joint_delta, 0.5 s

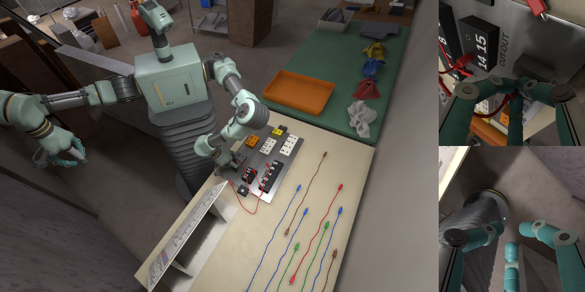R joints 132 67 -99 111 -121 145 -59, 365 -372 428, 0 1 -100, -65 -76 0, 23, tips 0 -20 147, 17 9 146, -17 9 146. L joints 97 7 -137 122 -128 95 -8, 348 181 72, 7 55 -83, -6 -83 -55, 9, tips 0 15 147, 9 2 141, -13 -1 144. Torso joints 438. Base. Camera 857 47 947, -59 8 -80, 27 96 -10

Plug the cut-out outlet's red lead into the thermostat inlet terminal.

R499499500499500500500501t500500500i500500500m500500500 L488498494490492495502491t500499499i484502489m516503491 B500500500
